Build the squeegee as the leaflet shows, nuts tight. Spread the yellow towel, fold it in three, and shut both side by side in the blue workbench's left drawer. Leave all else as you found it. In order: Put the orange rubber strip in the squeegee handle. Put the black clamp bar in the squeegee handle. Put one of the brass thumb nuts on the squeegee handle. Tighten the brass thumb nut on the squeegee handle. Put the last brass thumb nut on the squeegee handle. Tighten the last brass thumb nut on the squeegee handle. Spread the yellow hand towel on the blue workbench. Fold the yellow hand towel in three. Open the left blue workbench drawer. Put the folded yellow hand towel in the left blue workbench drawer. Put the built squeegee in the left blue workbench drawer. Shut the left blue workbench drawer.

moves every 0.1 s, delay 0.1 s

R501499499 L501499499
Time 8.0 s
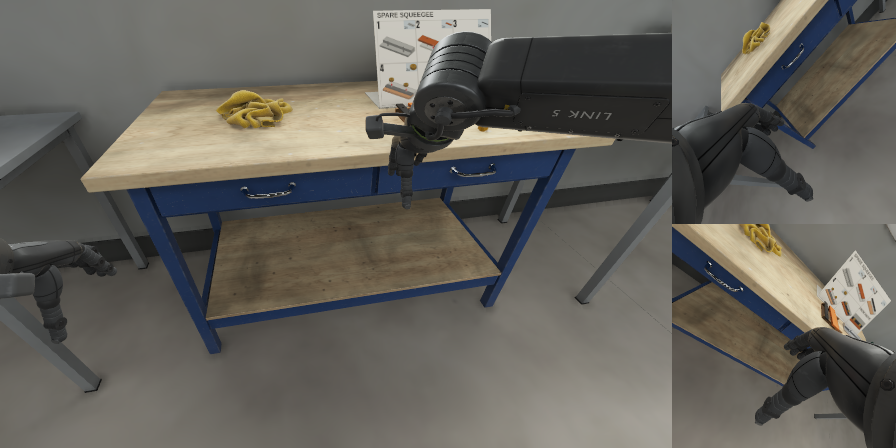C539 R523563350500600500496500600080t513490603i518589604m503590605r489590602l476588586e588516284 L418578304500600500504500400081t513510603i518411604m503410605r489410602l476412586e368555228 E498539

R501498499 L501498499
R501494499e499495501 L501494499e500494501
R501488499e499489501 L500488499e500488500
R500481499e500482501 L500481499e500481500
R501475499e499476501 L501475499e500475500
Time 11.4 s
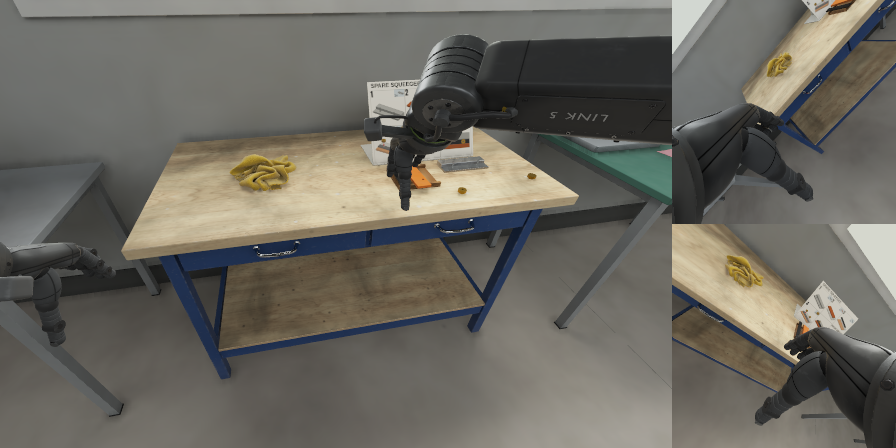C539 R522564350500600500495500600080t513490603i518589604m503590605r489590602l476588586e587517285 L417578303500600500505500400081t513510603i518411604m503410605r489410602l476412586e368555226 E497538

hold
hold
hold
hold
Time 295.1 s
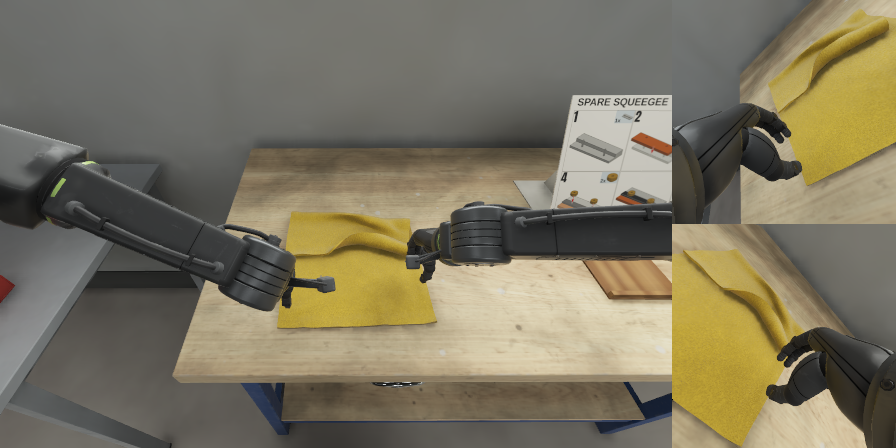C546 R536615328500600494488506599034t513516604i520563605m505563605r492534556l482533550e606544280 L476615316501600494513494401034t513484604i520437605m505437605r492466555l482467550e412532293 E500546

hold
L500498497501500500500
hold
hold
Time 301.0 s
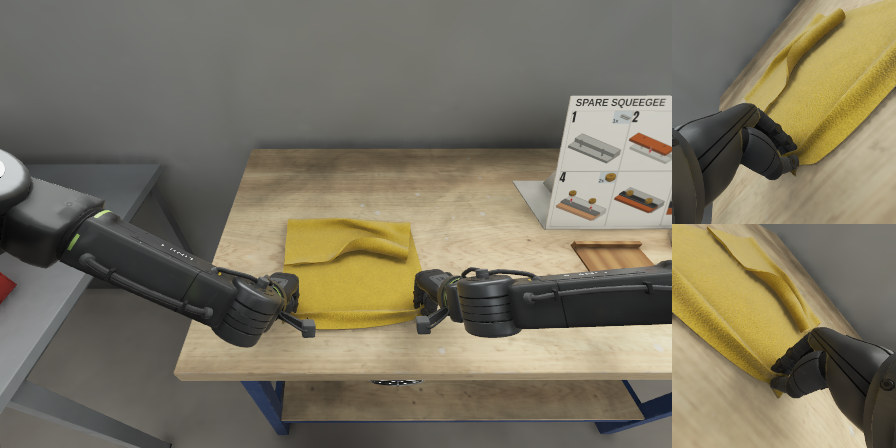C546 R538630318499600502480498598001t512527605i520541605m505541605r492534553l483533548e610555278 L475630317500600502485502401001t513477603i519463604m505463603r492466553l482467548e409545296 E500546

Rt505534483r500500498l500500498 Lt503469487m498513492r499500498l501500498
Ri494483491r500500498 Lt504468487m498513492r500500498l500500498
Rr500500498l500501498 Lt504468486r500500498
Rr500500498 Lr500500498l500500498
Ri494484492r500501498l500501498 Lt503468486r500499498
Ll500499498
Rr500501499l500501499
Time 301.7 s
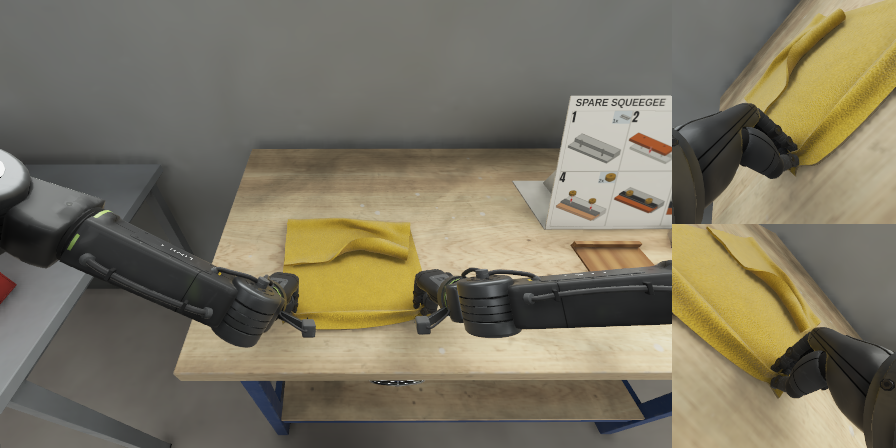C546 R538630318499600502480498598001t512527605i521541605m505542605r492534549l482534544e610555278 L475630317500600502485502401000t513476604i519463604m505464604r492466549l482467544e409545296 E500546

Rt505535483r500501499 Lr500499499
Ll500499499
Rm499485491
Rr499501499 Lr499499499
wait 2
R501495500 L499495500
R501487500 L499487500
R501479500 L499479500
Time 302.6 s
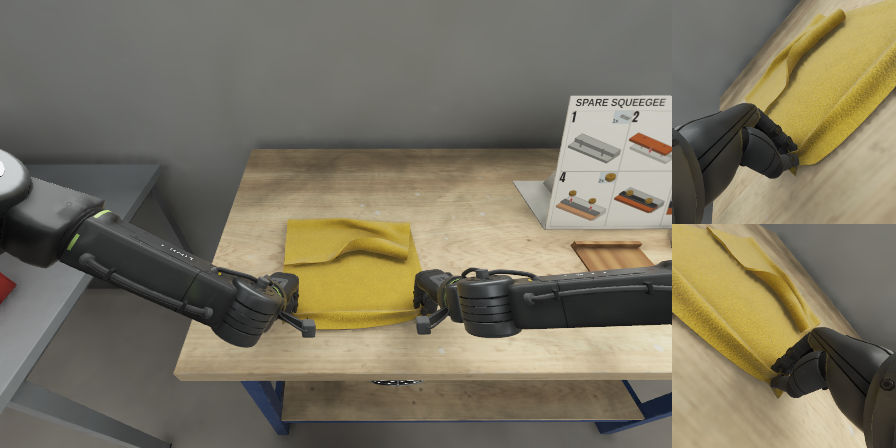C546 R538630318499600502480498598001t512528605i520541605m505542605r491536547l482535543e610555278 L475630316500600502485502401000t513476604i519463604m505463604r491464547l482465543e409545296 E500546

R500474499i494483491 L499474498
R500473498 L499473497e495480494
R500475498 L499475498e496481494
R500482499 L499482499e498485496
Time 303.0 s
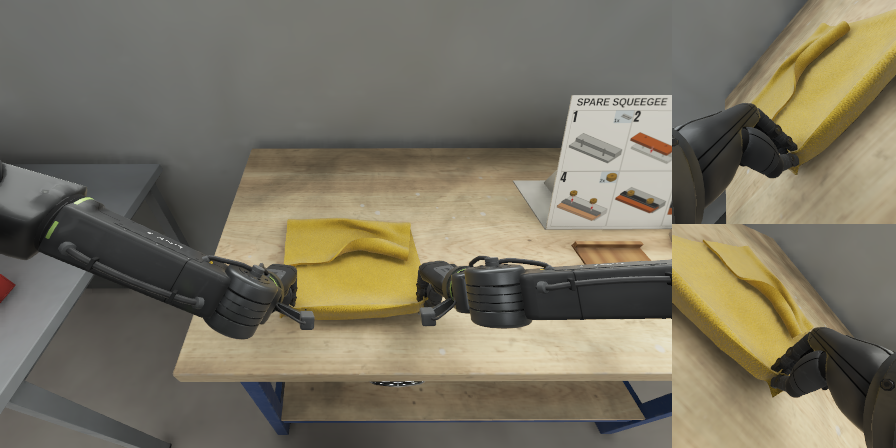C546 R538623318499600502480498598001t512528605i520542605m505542605r491536547l482535543e612552275 L475623316500600502485502401000t513476604i519463604m505464604r491464547l482465543e407540294 E500546

hold
hold
hold
hold
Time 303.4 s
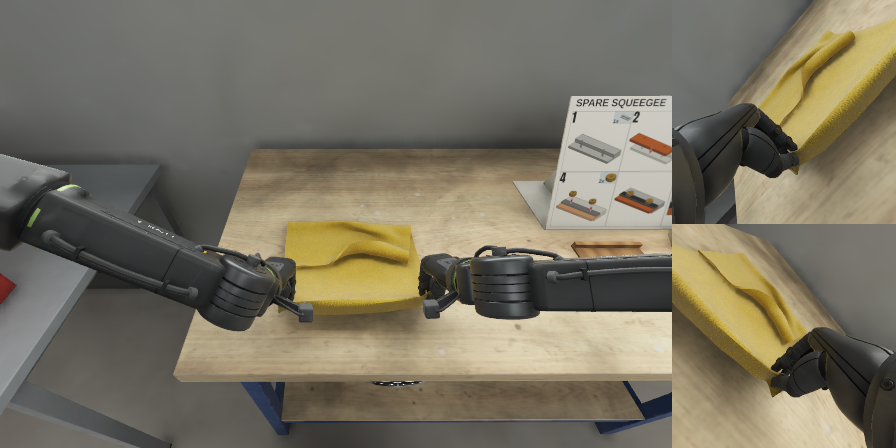C546 R538619318500600502480498598001t512528605i520542605m505542605r491536547l482535543e612550274 L475619316500600502485502401000t513476604i519463604m505464604r491464547l482465543e406536293 E500546

R500497498 L499497499
R499485498500498502500 L499485499500502498500
R499470498500496504500 L499470499499504496500e480488484
R499450498500494506500 L498451499499507494500e469482473
R499436498499492508500 L498436499499510492500e465475464
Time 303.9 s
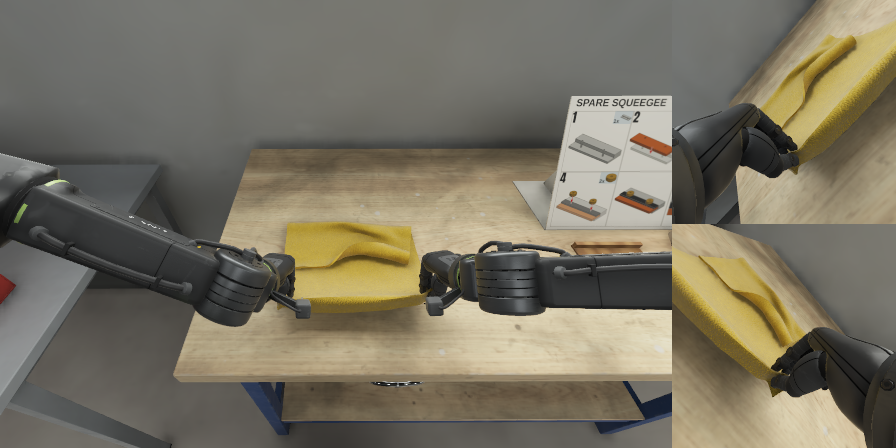C546 R538615318498600502478498598001t512528605i520542605m505542605r491536547l482535543e614548272 L475615316502600502484502401000t513476604i519463604m505464604r491464547l482465543e404534291 E500546

R498426497499491509500 L497426499500511491500e465470458
R498422497499490510500 L498422498499512490500e467469455
R497421495499490510500 L498421497499512490500e471473455
R498421493499489510500 L498421495499512489500
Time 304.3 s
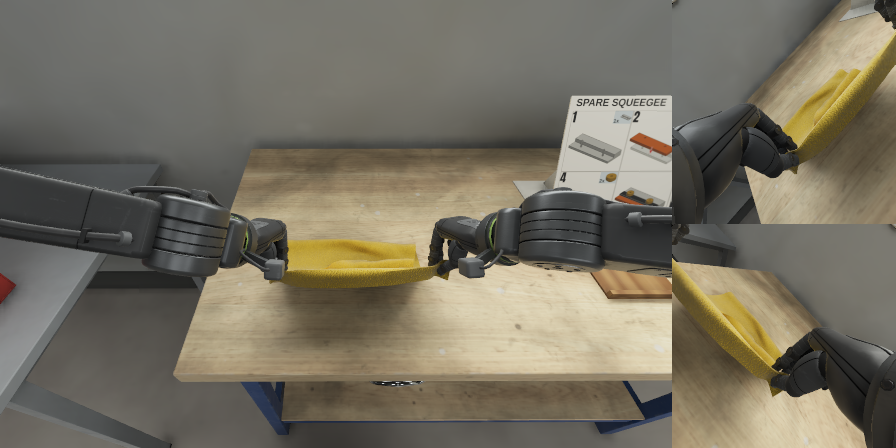C546 R538593317489599500470496595001t512528605i520542606m505542605r491536547l482535543e618541263 L475593316511599500473503404000t513476604i519463604m505464604r491464547l482465543e393525279 E500546

R497421490498490511500 L498421492499511489500
R498421487498491511500e503485483 L497421488498510489500
R498422483497492511500e502485486 L497421484497509489500
R498422479496493512500e500484488 L496422480497508488500
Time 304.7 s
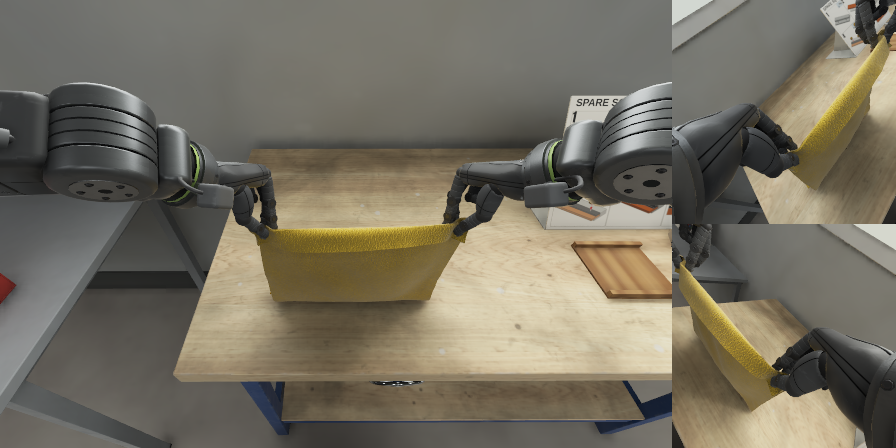C546 R537571315479598497461494592001t512528605i520542606m505542605r491536547l482535543e620536256 L475571315521598498464505407000t514476604i519463604m505464604r491464547l482465543e386520266 E500546

R498423476496493512500 L496424477496507488500
R498424474496493512500 L496425474496507488500t503468485
R498426472496493512500 L495426472496506488500e495495483
R498428472496494512500 L495428472496506488500e497493485
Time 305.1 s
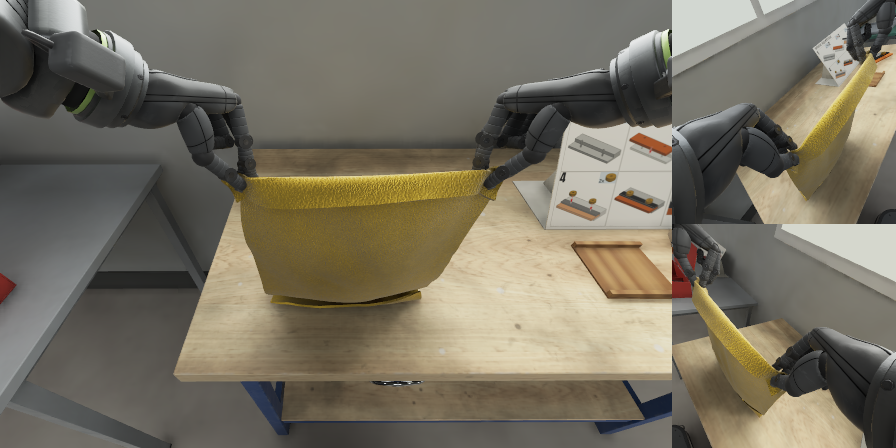C546 R536543308466594491455492589001t513529605i520542606m505542605r491536547l482535543e621531253 L474543308534594492456508410000t514476604i520463604m505464604r491464547l482465543e382519258 E500546

R498436474496495510500 L496436474496505490500
R499448478497496508500 L497448478497505492500
R499466486498497505500 L498466486
L498482493499502497500
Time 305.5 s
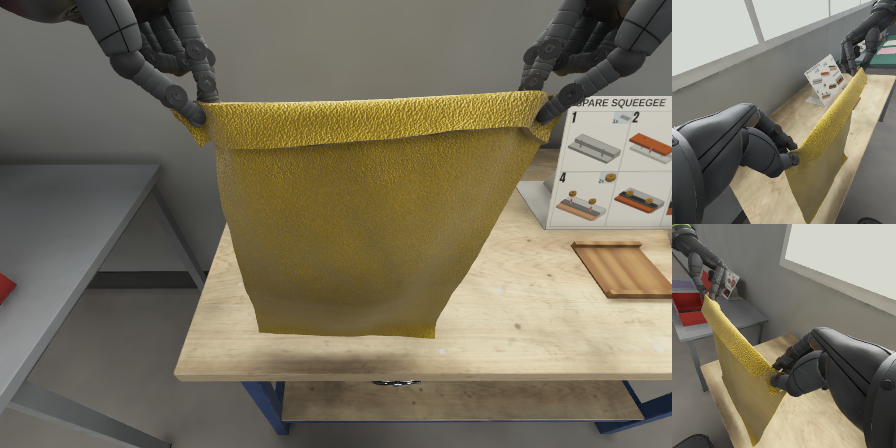C546 R535521300456589485451490586001t513529605i520543606m505542605r491536547l482535543e619526252 L473521300544589486452510413000t514475604i520463604m505464604r491464547l482465543e381517254 E500546

R500493497499499502500
hold
hold
L500500498
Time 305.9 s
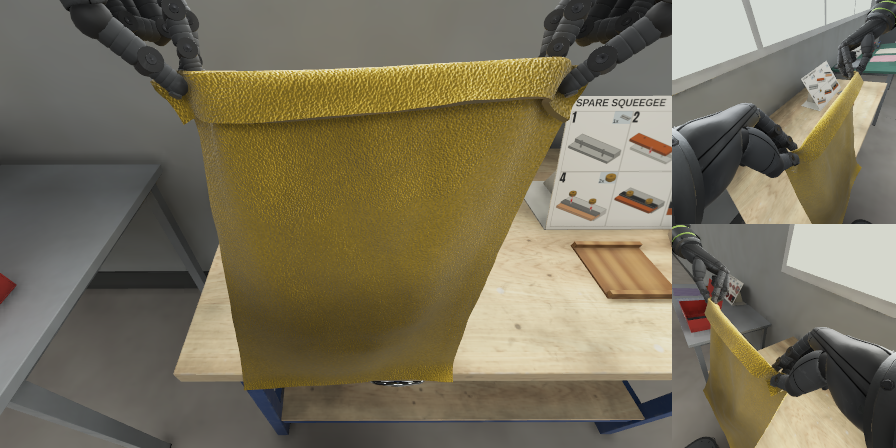C546 R535517298454587484450490586001t513529605i520543606m505542605r491536547l482535543e619525252 L473517298546588485451510413000t514475604i520462604m505464604r491464547l482465543e382516253 E500546

hold
hold
hold
hold
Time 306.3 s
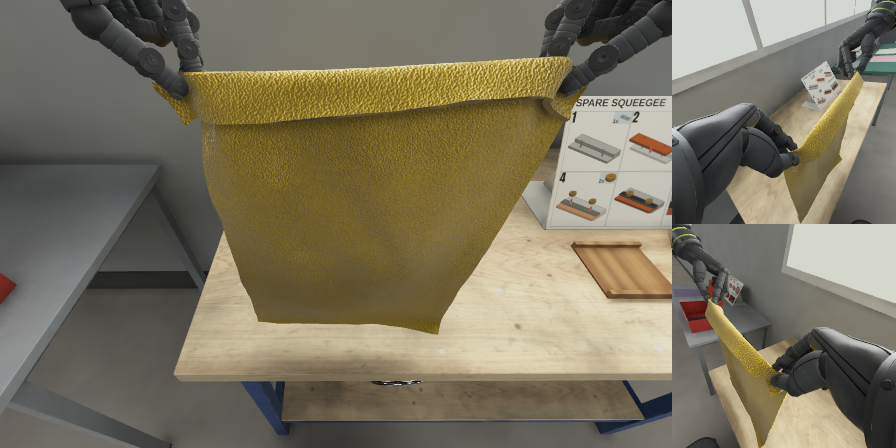C546 R535517298454587483450490586001t513529605i520543606m505542605r491536547l482535543e619525252 L473517298546588485451510413000t514475604i520462604m505464604r491464547l482465543e382516253 E500546

hold
hold
hold
hold
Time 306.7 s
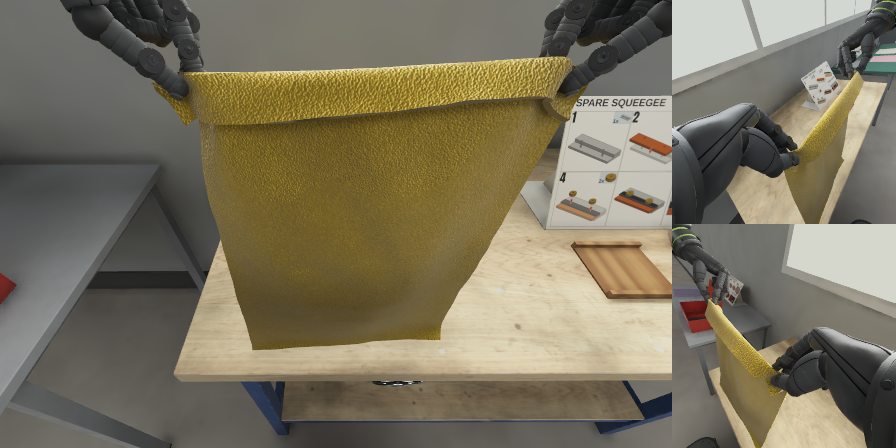C546 R535517298454587483450490586001t513529605i520543606m505542605r491536547l482535543e619525252 L473517298546588484451510413000t514475604i520462604m505464604r491464547l482465543e382516253 E500546

hold
hold
hold
hold
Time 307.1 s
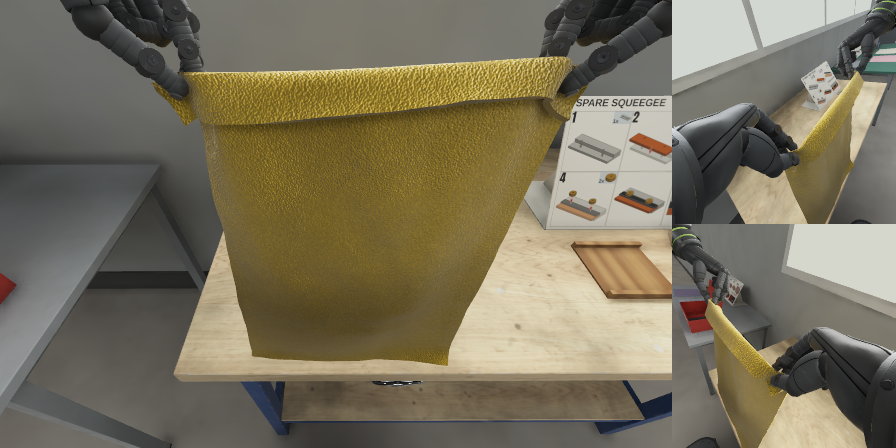C546 R535517298454587483450490586001t513529605i520543606m505542605r491536547l482535543e619525252 L473517298546588484451510413000t514475604i520462604m505464604r491464547l482465543e382516253 E500546

R500512505501502499500 L499512505500498501500
R500525512502503497500 L499525512501497502500
R500537523502505495500 L500537523502495504500
R499543533503507494500e500505506 L500542533504494506500e503503509
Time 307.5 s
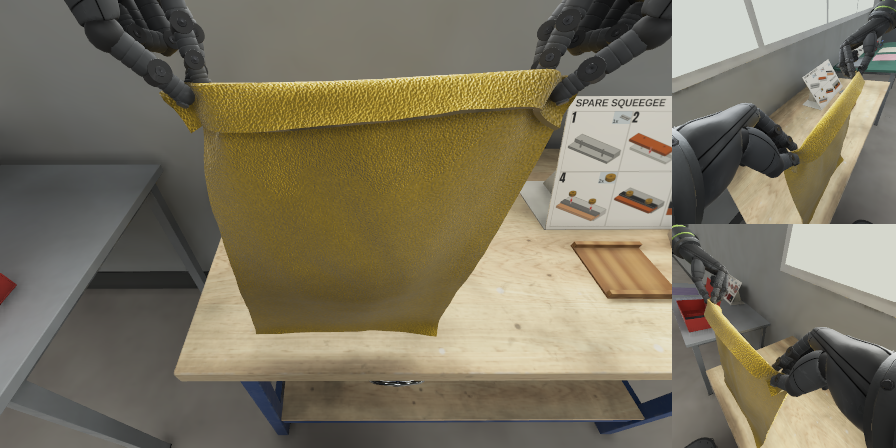C546 R535520300455588485451490587001t513529605i520543606m505542605r491536547l482535543e619526253 L473520300545588485452510413000t514475604i520462604m505464604r491464547l482465543e381517254 E500546

R499544545505508492500 L500543545505492509500e508497515
R499543555506509490500 L501543554506491510500e514493521
R499541561507510488500 L501541561507490512500e519491527
R499540565507510488500 L501541564507490512500e523491531
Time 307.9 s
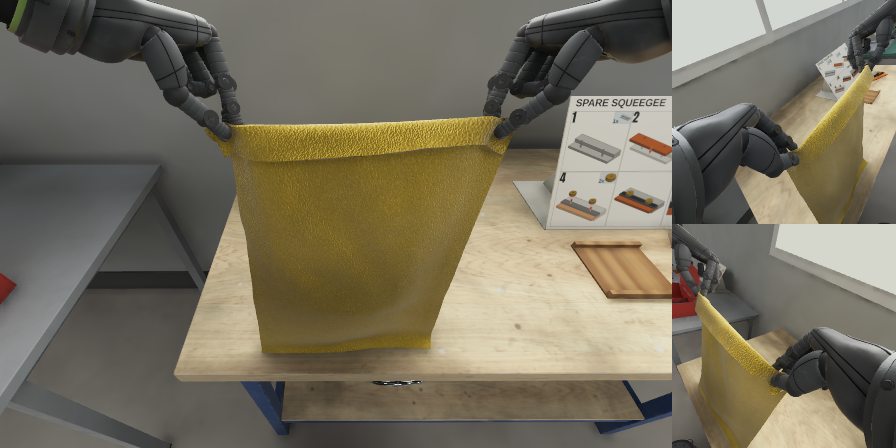C546 R535534313461592492457490590001t513529605i520543606m505542605r491536547l482535543e618527256 L473534313539592492459510410000t514475604i520463604m505464604r491464547l482465543e383517258 E500546

R499541565508510488500 L500540565508490512500e526492532
R499541565508510488500 L501541565508490512500e529494534
R498543563508510487500 L501543563508490512500e532496536
R498545561508510487500 L501545561508490512500e534499537
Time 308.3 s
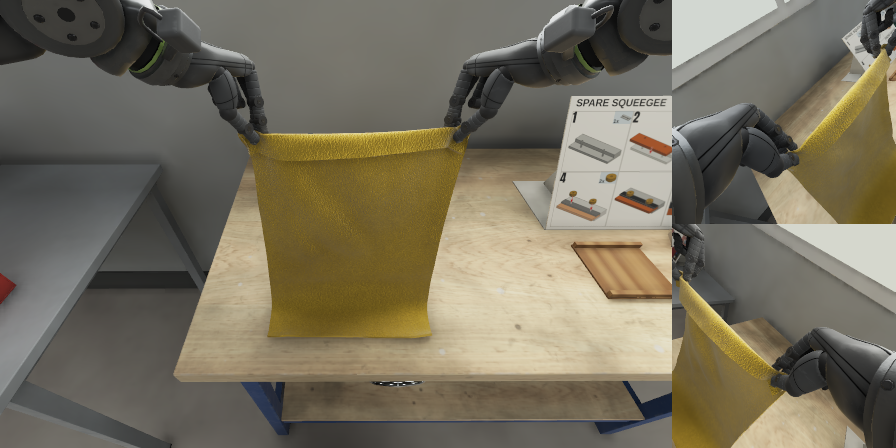C546 R534548335473596502466489593001t512529605i520542606m505542605r491536547l482535543e612525266 L473548335527596502467511406000t514475604i520463604m505464604r491464547l482465543e391514268 E500546

R498546557507509489500 L501546557507491511500e533504536
R499547553506508492500 L501547553505492508500e532510535
R499547549504507494500 L500547549504493506500e530515533
R499548546503506495500 L501548546503494505500
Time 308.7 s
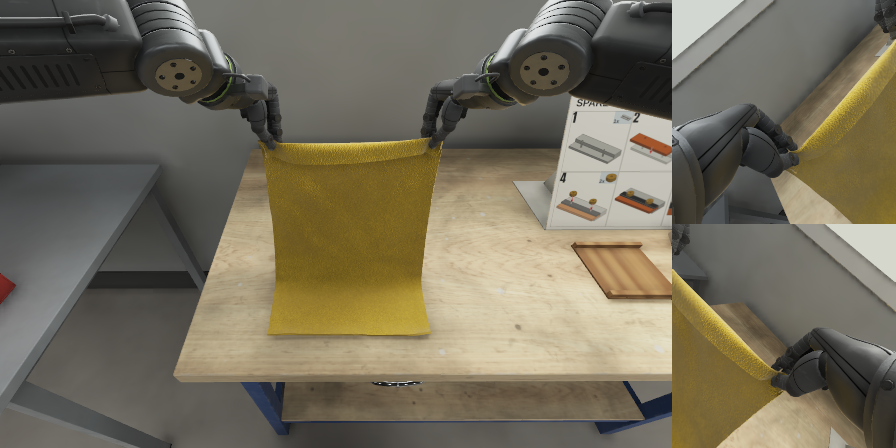C546 R534563355486598510473486595001t512529605i520542606m505542605r491536547l482535543e604525277 L472563354514598510475514404000t514475604i520463604m505464604r491464547l482465543e401515280 E500546

R499549544502506496500 L500549544502495504500
R499551542502505496500 L500551542502495504500
R499552541502505496500 L500552541502495503500e530529529
R499553540502505496500 L500553540502494503500
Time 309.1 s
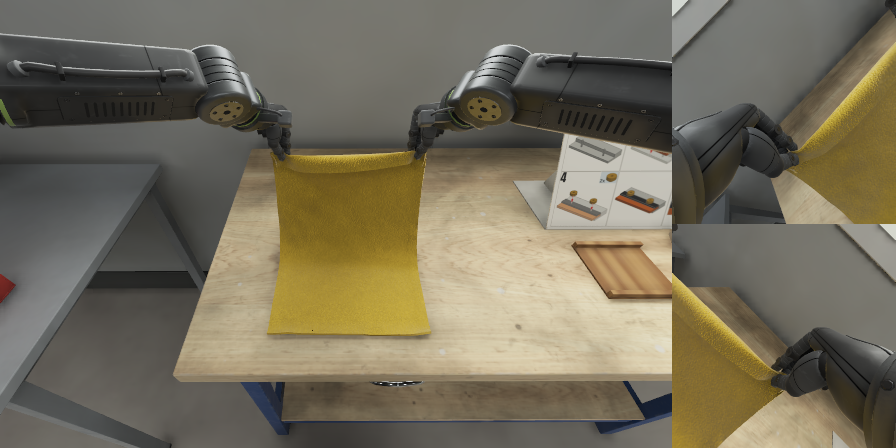C546 R534578370491599512479486597001t512529605i520542606m505542606r491536547l482535543e595530287 L472578369508599512480514403000t513475604i520463604m505464604r491464547l482465543e410522290 E500546

R499553539502505496500 L500552539502495504500
R499551537502505497500e465529526 L501551537502495504500
R499547533502505498500e466528522 L501547533502496503500
R500541528 L501542528
